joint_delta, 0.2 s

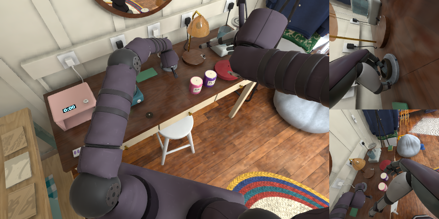R joints -39 4 -10 126 -70 31 148, 589 -33 395, 41 63 -66, 63 -72 -29, 114, tips 15 -24 137, 21 109 141, 4 109 141, -13 110 136, -28 111 118. L joints 1 67 0 55 98 -19 -162, 843 212 28, 31 53 -79, -87 50 0, 11, tips 15 -22 139, 15 -61 140, 7 -35 80, -9 -32 70, -22 -32 63. Torso joints 527. Camera 42 17 779, 53 13 -84, 24 -97 0

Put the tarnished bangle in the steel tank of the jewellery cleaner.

L499501499500499500501499t500498500i500502500m500500500r500500500l500500500
